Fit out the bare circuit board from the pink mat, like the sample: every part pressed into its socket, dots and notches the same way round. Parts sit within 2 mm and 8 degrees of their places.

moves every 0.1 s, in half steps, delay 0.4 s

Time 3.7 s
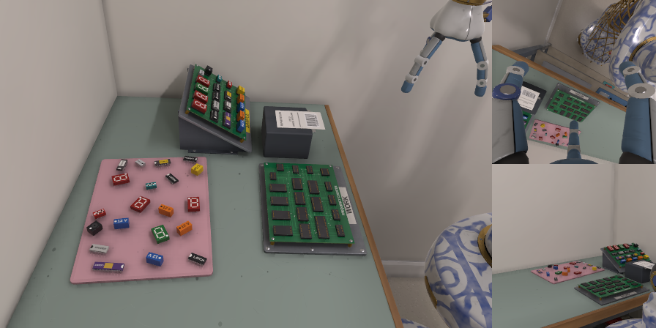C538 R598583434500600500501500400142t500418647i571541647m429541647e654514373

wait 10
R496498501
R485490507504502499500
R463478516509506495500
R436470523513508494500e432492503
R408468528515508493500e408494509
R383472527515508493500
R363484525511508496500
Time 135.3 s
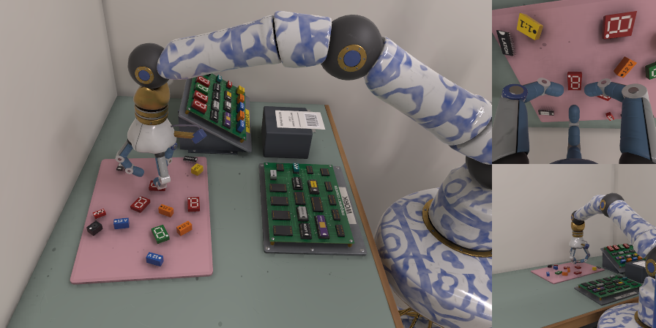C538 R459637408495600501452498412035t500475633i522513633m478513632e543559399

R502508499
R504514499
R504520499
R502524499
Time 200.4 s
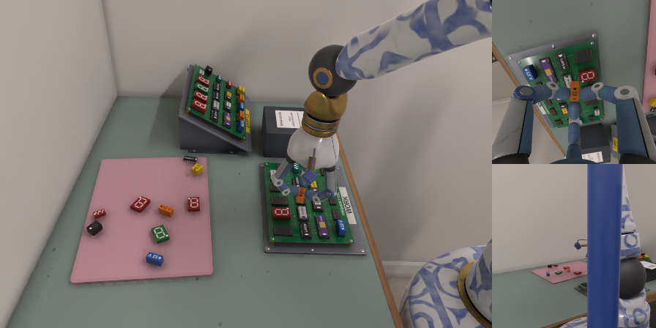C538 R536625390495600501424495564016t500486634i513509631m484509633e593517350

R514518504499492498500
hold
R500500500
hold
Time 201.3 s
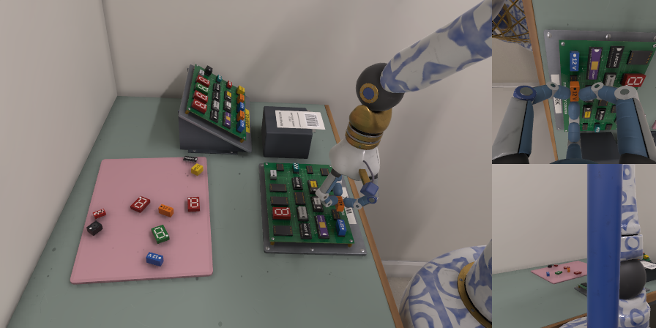C538 R553632393494600500411495546016t500486634i513509631m484509633e603515353

R500512500
R500508500
R501506502
R501506502
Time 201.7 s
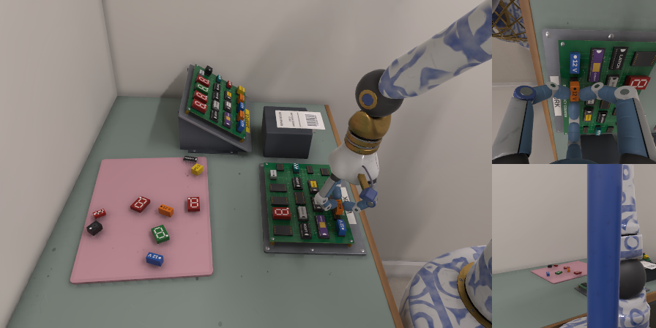C538 R553635393494600501411494546016t500486634i513509631m484509633e601515353

hold
hold
hold
Rt500502499i499498499
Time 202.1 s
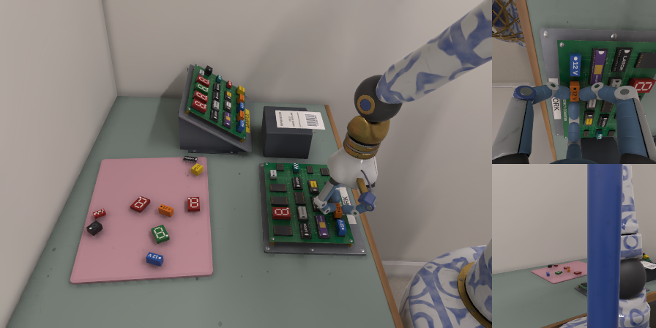C538 R553637393494600501411494546016t500486634i513509631m484509633e599516353

Rt500499500i499500500
Ri501500500m499501500
R499498498t500498500i502501500m498501500
R500496500t500497500i503501500m497502500
R500492500t500496500m499500500
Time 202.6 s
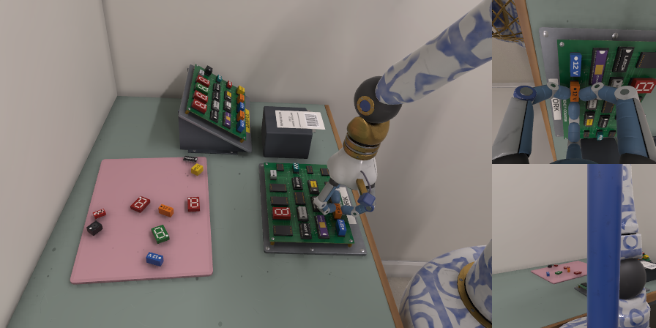C538 R553638393494600501411494546016t500486633i513509631m484509633e598516353

R500488500i501500501m501499500
R500484500t500498499i501499501
hold
hold
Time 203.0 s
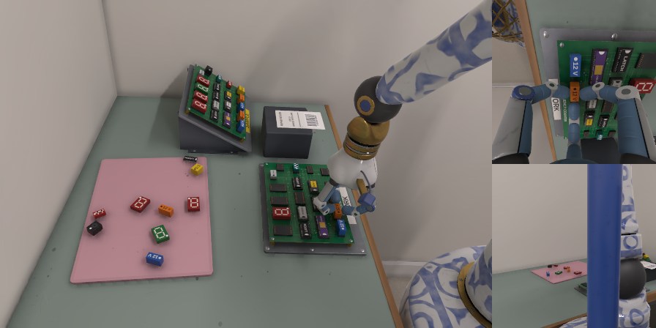C538 R553637393494600501411494546020t500484633i514510631m483510633e599516353

hold
R497500497499500492500t500503500i498499500m502498500
R494500496498500486500t500505500i496498500m504497500
R494500496t500505500i496498500m505498500
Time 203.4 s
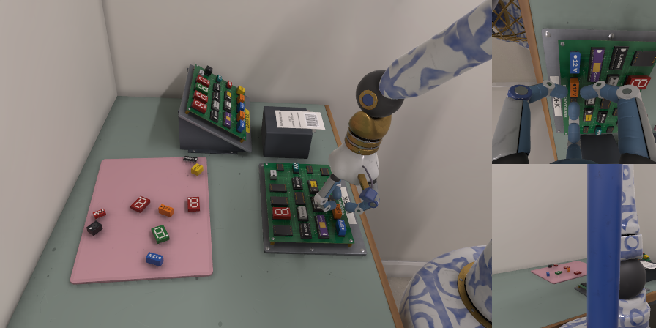C538 R553635393494600501411494546022t500481633i516510632m484510633e601515353

Rt500504500i496497500m505498500
Rt500504500i496497500m505498500
Rt500504500i496497500m503498500
Rt500501499i498499499m502498498
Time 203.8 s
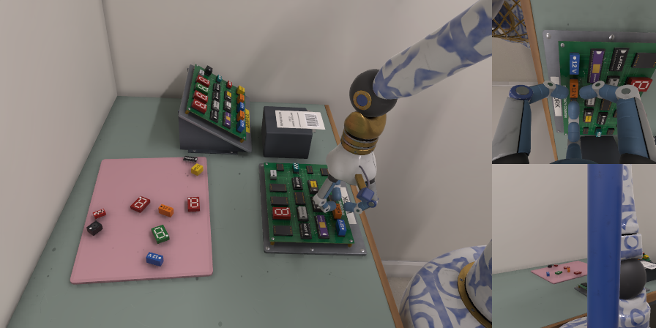C538 R553635392499600501411499546018t500483633i515509632m485508633e598516353

R500502500t500503498i495497497m505497496
R500506500t500501499i499500499m501499499
R500510500t500503499i497498498m503498498
R500516500t500504498i494497496m506497496
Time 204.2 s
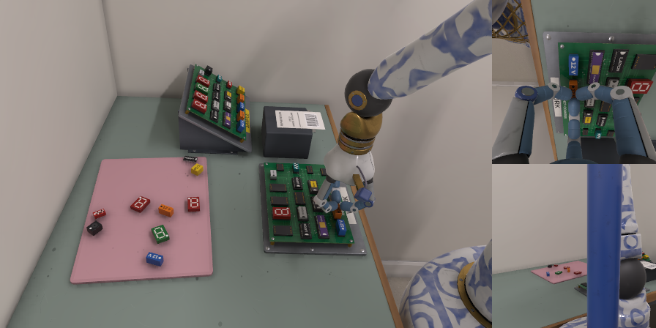C538 R552635392500600500411500546006t500489633i510505632m491506633e598516353

R502520499t500505497i493496495m507496495
R500524500i493496496
R500528500
R500528500
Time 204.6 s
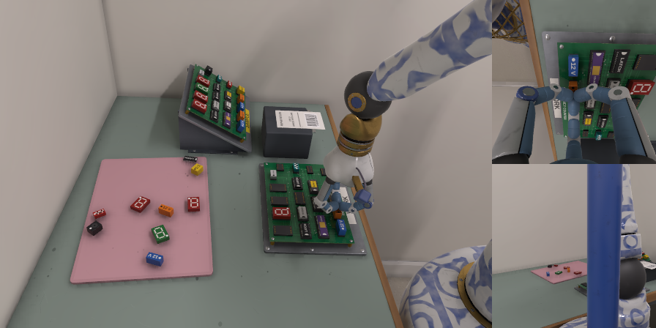C538 R552636392500600500411500546001t500491631i507504631m493504631e597516353

Ri494496498m506497498
hold
hold
R502508499t500503501i495497499m505498499
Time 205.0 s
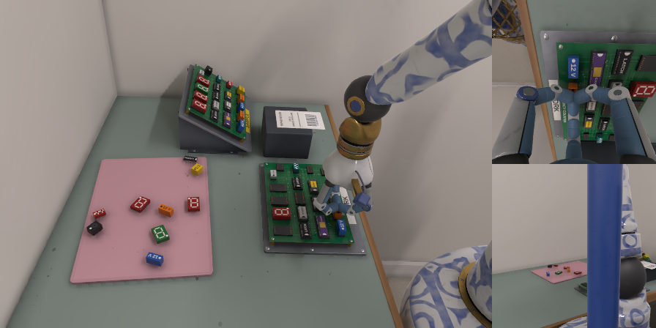C538 R552638392499600500411499546000t500492628i506504629m494503628e595516353

R502490499501500497500t500499503i500500502m500501502
R502478499t500494503i505503503m495504503
R500470500t500493503i507504502m493505503
R500468500
R500468500
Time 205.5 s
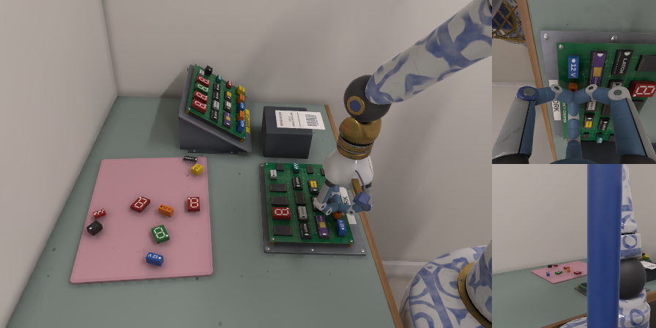C538 R553637392500600500411500546000t500492629i506504630m494503629e595516353

R500478500t500499500
Rm499500500
hold
hold
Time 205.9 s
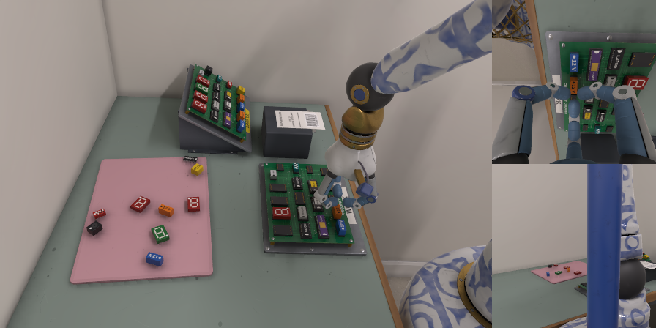C538 R553631392500600501411500546013t500485633i513508632m488508632e600515352

R483488493500492500500t500497500i502501500m498501500
R462476487500482500500
R438474476500472500500m498501500
R414478469500464500500
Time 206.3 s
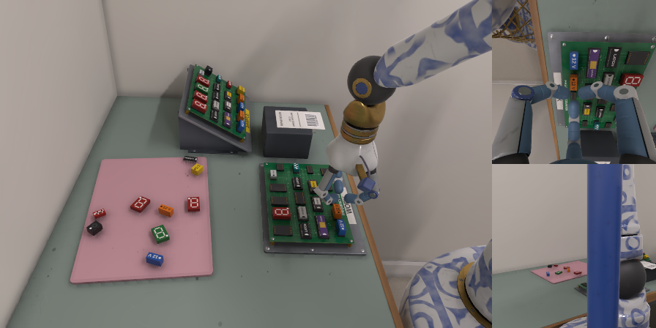C538 R553629392500600501411500546015t500485633i514508632m487508633e602515352

R398486464498458501500
R390490460498454501500e427522484
R388494459501454502500
R385498457501454502500
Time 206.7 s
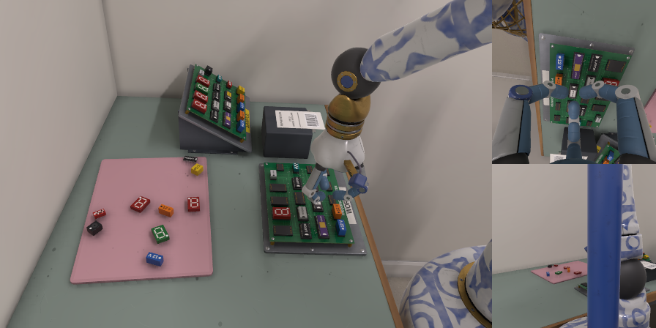C538 R543625388500600501405500532020t500482633i515509632m485509633e600515351

R384504460499454503500
R384506460499454503500
R386510459499454503500
R386514459499454503500
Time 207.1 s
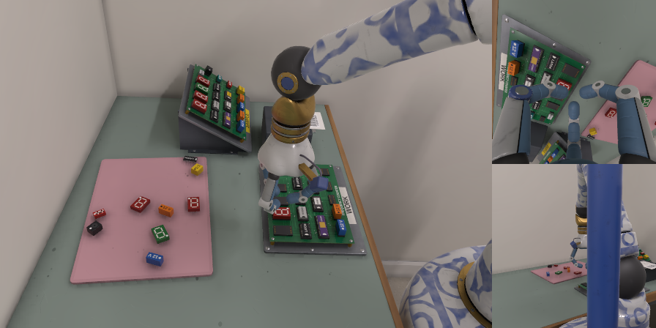C538 R519623379501600501400501499020t500482633i515509633m484509633e586520348

R386520459501454502500
R388528460501454502500
R401536467499458503500
R421540475499464503500
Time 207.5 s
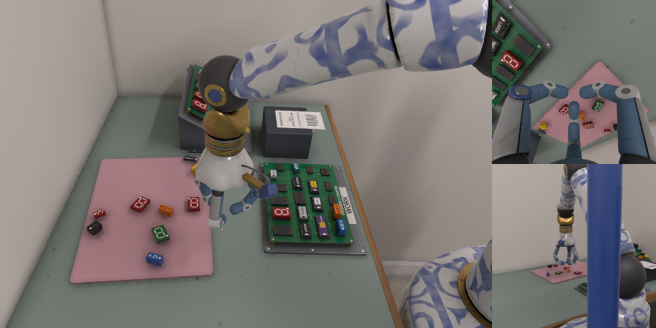C538 R495624370501600500406501465020t500482633i515509633m484509633e569529347

R446540484499474503500
R472536492499482503500
R489522499501490502500
hold
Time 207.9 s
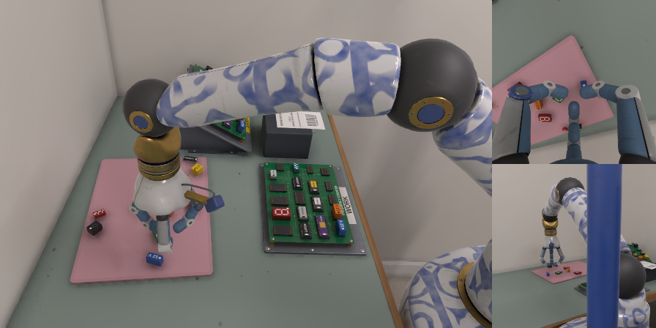C538 R473631362501600500422501437020t500482633i515509633m484509633e552545348

hold
hold
hold
hold
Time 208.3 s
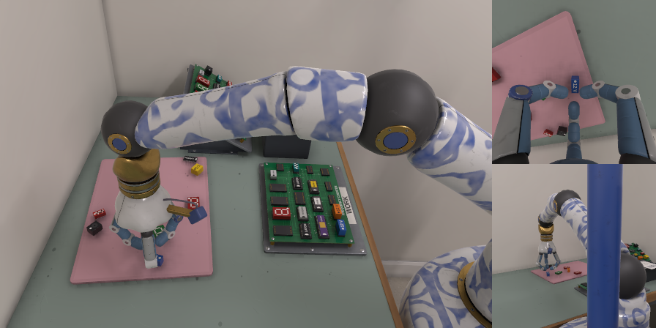C538 R467637360501600500430501428020t500482633i515509633m484509633e546555349

R499502498
R499504496500502500500
R499512496
R500520500
R500520500
R500514500
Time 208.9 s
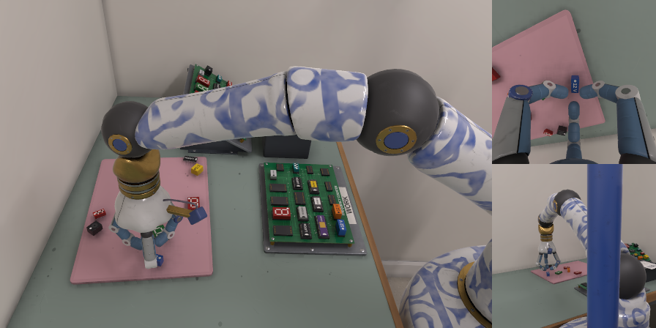C538 R467637360500600500430500428020t500482633i515509633m484509633e546555348

R500508500
hold
hold
hold
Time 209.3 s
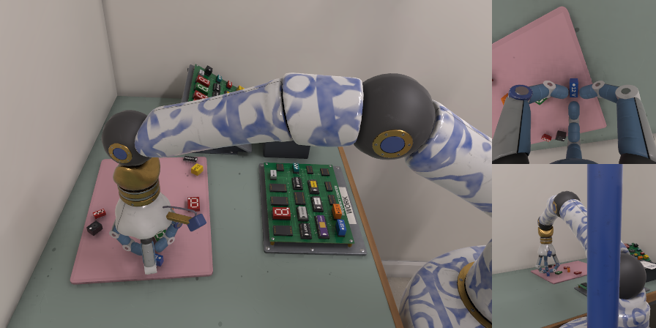C538 R467641360500600500430501429020t500482633i515509633m484509633e545556348

Rt500502502i499499501
Ri497498498
Rt500503500
Rt500504498i497498498
Rt500504498i497498498
Rt500504498
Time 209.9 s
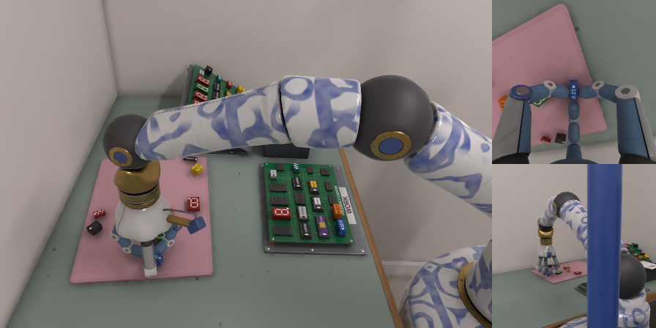C538 R467642360500600500430500429019t500483634i515509633m484509633e545556348

Rt500504498
Rt500504498
hold
hold
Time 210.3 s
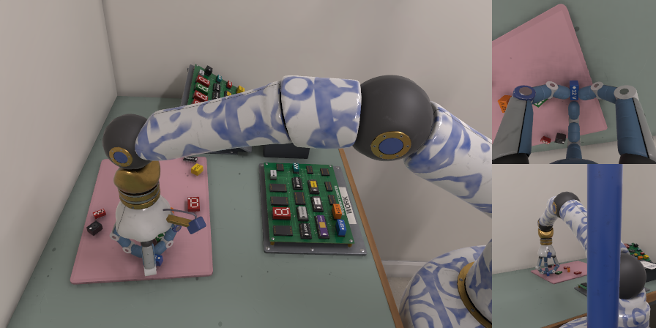C538 R467642360500600500430500429016t500485634i513508632m484509633e545556348

R500494500
R500486500
R500468500
R500456500
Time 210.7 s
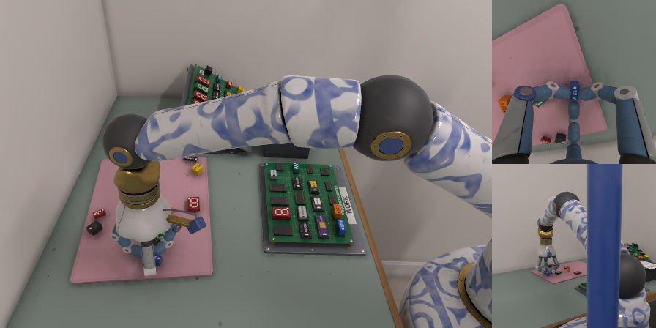C538 R467642360500600500430501429016t500486634i513509632m484509633e545556348

R502466499
hold
hold
hold
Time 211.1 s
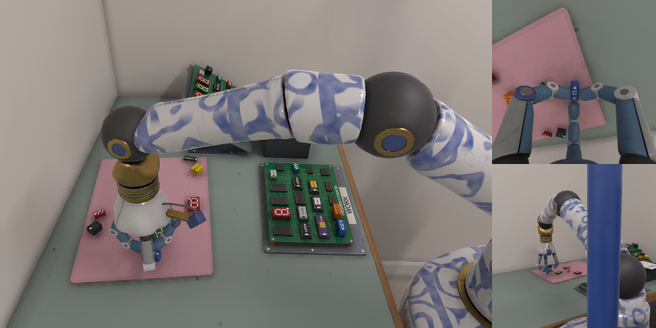C538 R467637360500600500430500429016t500486634i513509632m484509633e545555348

R513482508500508500500
R533466517498518501500
R560460531498528501500
R583468542498536501500
R600474550498542501500e573422499
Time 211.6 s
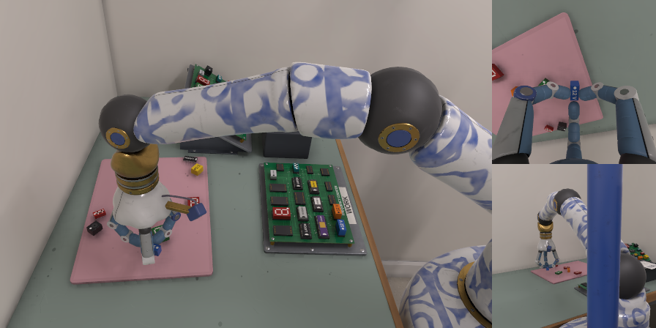C538 R467634359500600500430500429016t500486634i513509632m484509633e546554348

R610480555498544501500
R615486557498546501500
R616492559500546500500
R613496558500546500500
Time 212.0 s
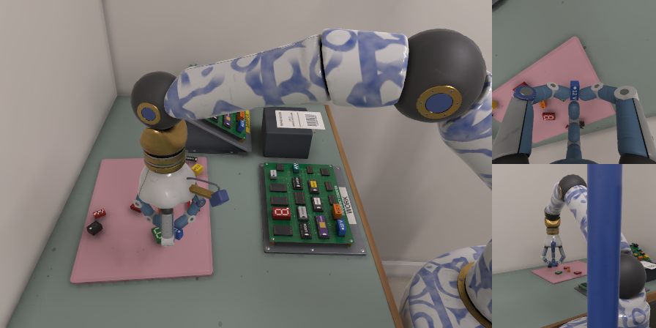C538 R478628366499600499417499444016t500486634i513509632m484509633e556541349

R615498557497546499500
R613500558497546499500
R615504557500546500500
R613510558500546500500
